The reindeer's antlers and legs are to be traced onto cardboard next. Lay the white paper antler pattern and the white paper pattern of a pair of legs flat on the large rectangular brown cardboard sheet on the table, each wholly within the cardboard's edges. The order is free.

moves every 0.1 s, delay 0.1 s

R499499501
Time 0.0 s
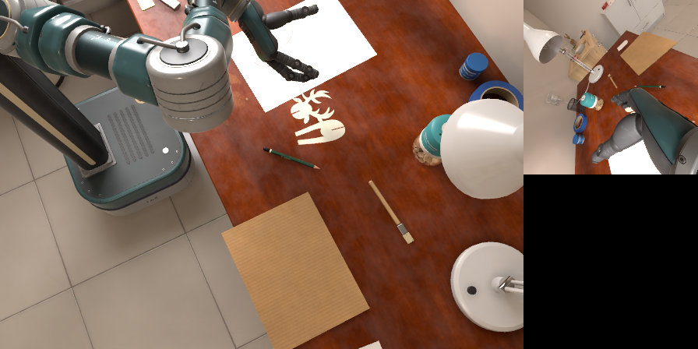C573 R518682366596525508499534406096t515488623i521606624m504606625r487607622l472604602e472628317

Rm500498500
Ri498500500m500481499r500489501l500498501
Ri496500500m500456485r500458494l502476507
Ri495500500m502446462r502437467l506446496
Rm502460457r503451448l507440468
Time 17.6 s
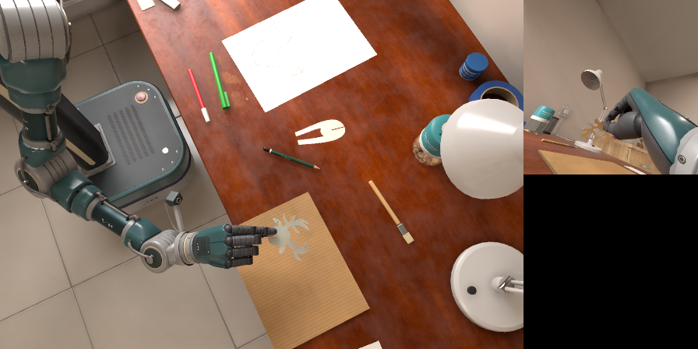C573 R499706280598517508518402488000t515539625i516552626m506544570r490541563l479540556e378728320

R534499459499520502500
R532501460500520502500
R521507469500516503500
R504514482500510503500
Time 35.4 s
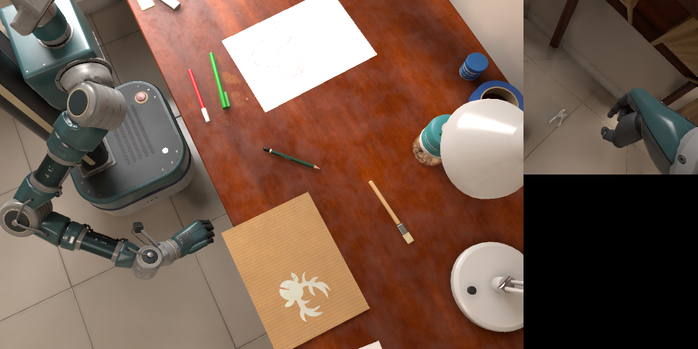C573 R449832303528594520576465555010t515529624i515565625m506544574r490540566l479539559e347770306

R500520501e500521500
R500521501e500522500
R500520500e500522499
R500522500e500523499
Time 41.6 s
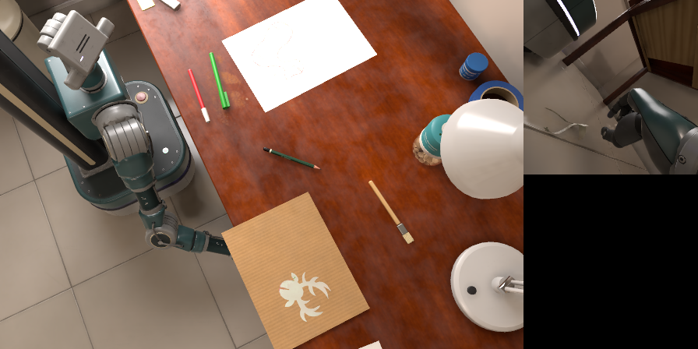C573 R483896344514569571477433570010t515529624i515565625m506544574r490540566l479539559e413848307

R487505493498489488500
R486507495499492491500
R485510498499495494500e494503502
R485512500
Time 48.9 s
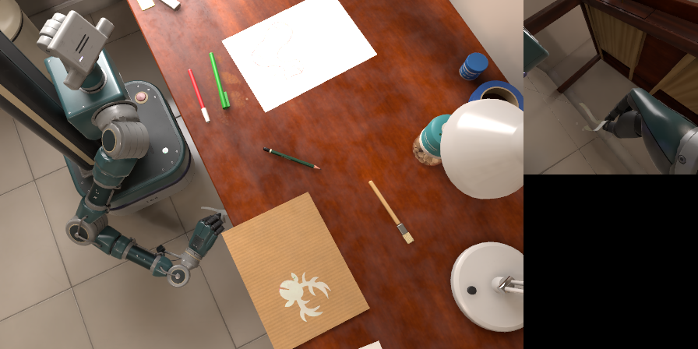C573 R455858317554558561524420555000t515539626i517552626m506544571r491540563l479539557e357835310

R484472479506517505500
R484473480506517505500
R487479484505514504500
R491484488504510502500
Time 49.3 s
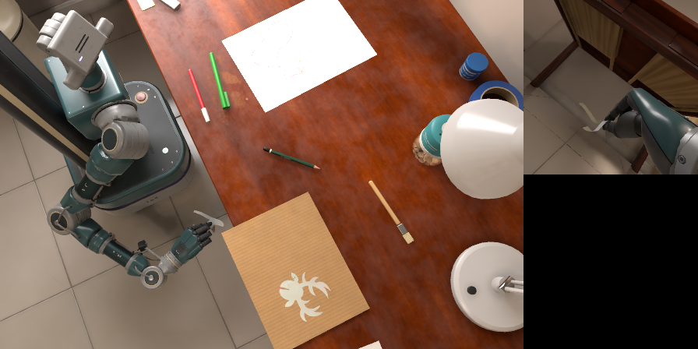C573 R449846308563558552541418541000t515539626i517552626m506544571r491540563l479539557e345829316

R496492494502505501500
hold
hold
hold
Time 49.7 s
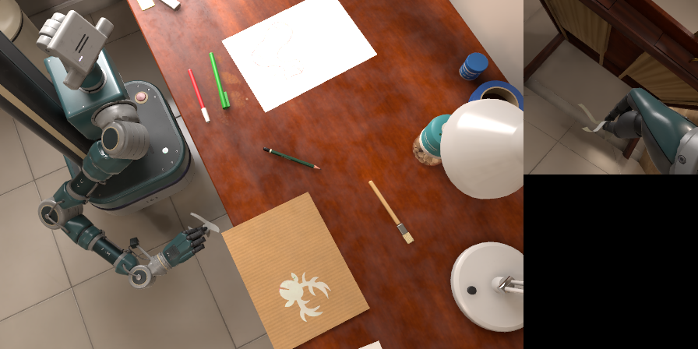C573 R447842305566558548547418534000t515539626i517552626m506544571r491540563l479539557e341827319

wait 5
R500497501
R500493501e501495501
R500489500e501490501
R500487500e501486500
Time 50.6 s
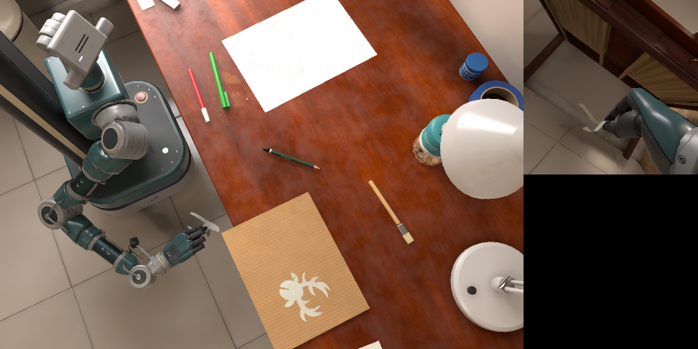C573 R447840305566558548547418534000t515539626i517552626m506544571r491540563l479539557e341825319

R500484500e500483500
R500480501e500480500
R501476501e500478500
R501474500e500476499
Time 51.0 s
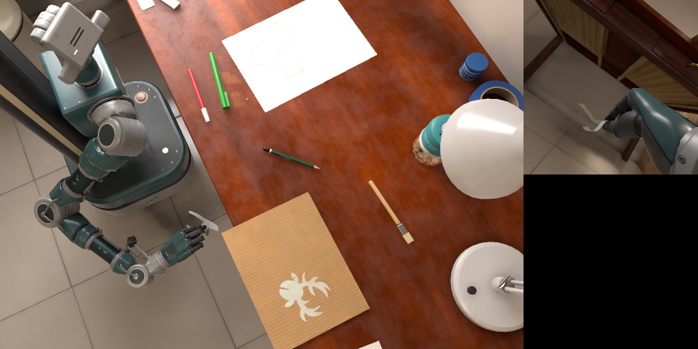C573 R447834305566558548547418534000t515539626i517552626m506544571r491540563l479539557e341819319

R500470500e499474498
R500473500e499476499
R500477501e500478500
R500480500e501479501
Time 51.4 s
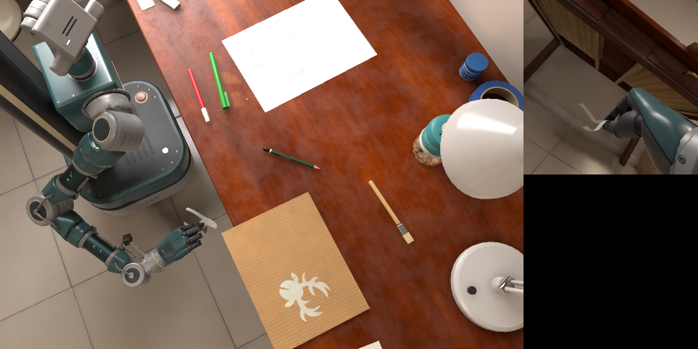C573 R447823305566558548547418534000t515539626i517552626m506544571r491540563l479539557e341809319

R500477501e500477500
R500478501e500478500
R500477501e500478500
R500477500e501478500
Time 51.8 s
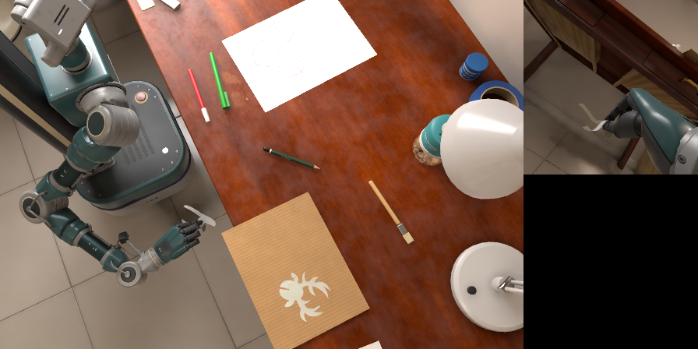C573 R447815305566558548547418534000t515539626i517552626m506544571r491540563l479539557e341800319

R500476500e501477500
R501476500e500476500
R501477501e500477500
R500478501e500478500
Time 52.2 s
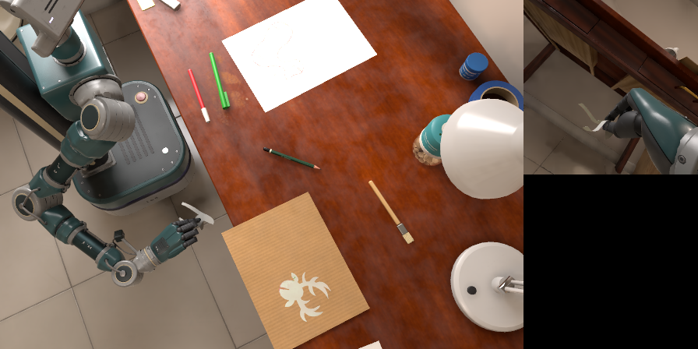C573 R447805305566558548547418534000t515539626i517552626m506544571r491540563l479539557e341791319

R500478501e500479500
R500478500e500479500
R500478500e501479500
R500477501e500477500
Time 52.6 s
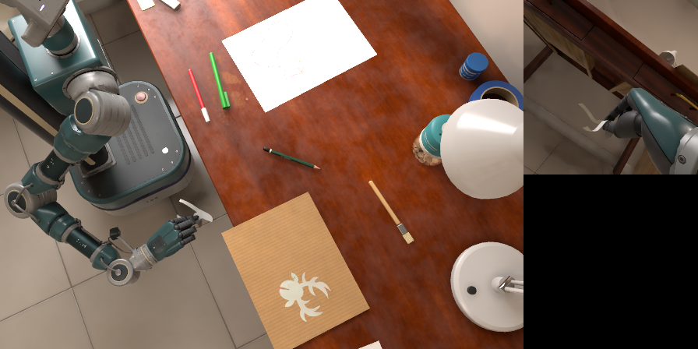C573 R447797305566558548547418534000t515539626i517552626m506544571r491540563l479539557e341782319

R500477501e500477500
R501478501e500477499
R501477500e500478499
R500478501e501479500
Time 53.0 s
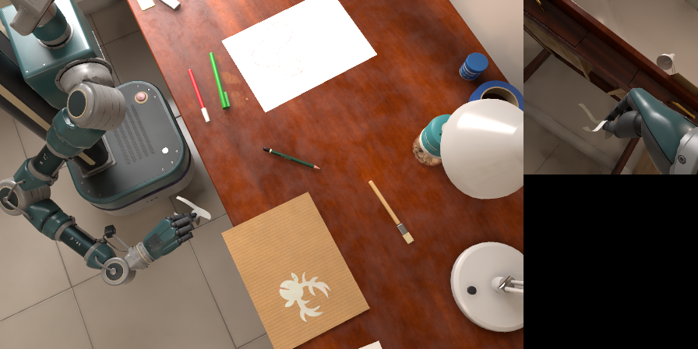C573 R447788305566558548547418534000t515539626i517552626m506544571r491540563l479539557e341773319

R500477501e500478500
R500478501e500478500
R500477501e500478499
R500478501e500479500
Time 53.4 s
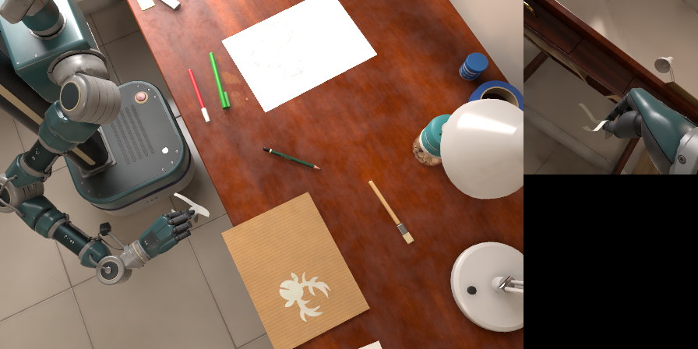C573 R447779305566558548547418534000t515539626i517552626m506544571r491540563l479539557e341764319

R501479501e501479500
R501478500e501478500
R500476501e501477500
R500476501e500477500
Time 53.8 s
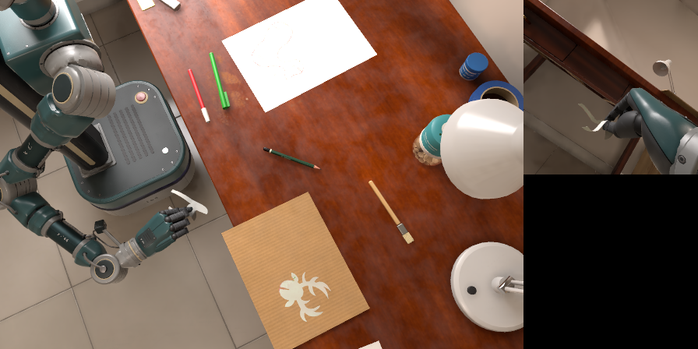C573 R447770305566558548547418534000t515539626i517552626m506544571r491540563l479539557e341756319

R500476501e500477499
R501478500e500478499
R500478501e501478500
R500478501e501478500
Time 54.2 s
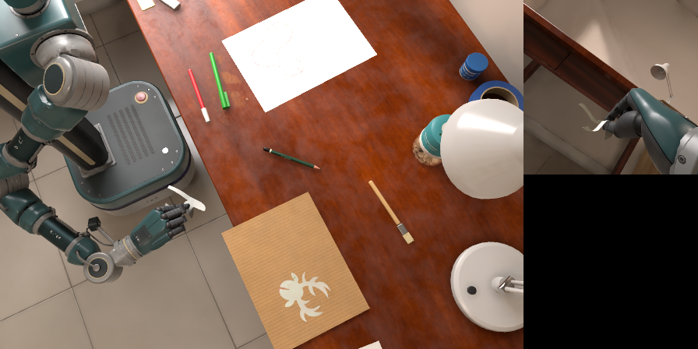C573 R447760305566558548547418534000t515539626i517552626m506544571r491540563l479539557e341746319

R500477501e500477500
R501477501e500477499
R501477501e501478499
R500479501e501479500
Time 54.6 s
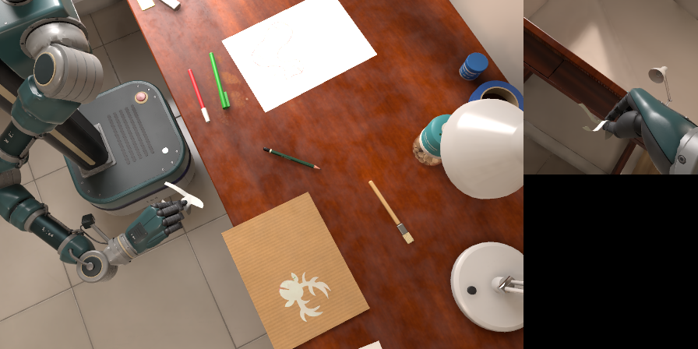C573 R447752305566558548547418534000t515539626i517552626m506544571r491540563l479539557e341737319

R500482501e501480501
R500486501e502483501
R500489501e501488500
R500492501e501493500
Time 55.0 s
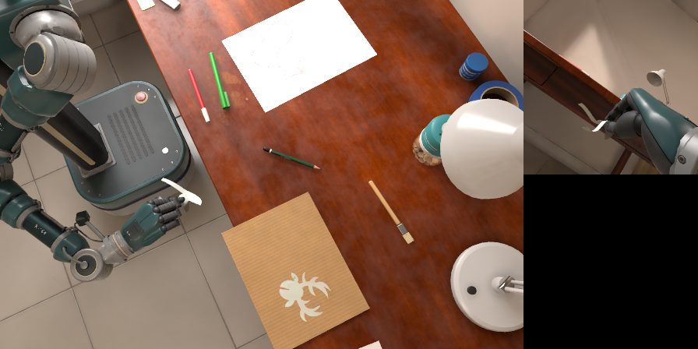C573 R447744305566558548547418534000t515539626i517552626m506544571r491540563l479539557e341729319

Re500496499
hold
hold
hold
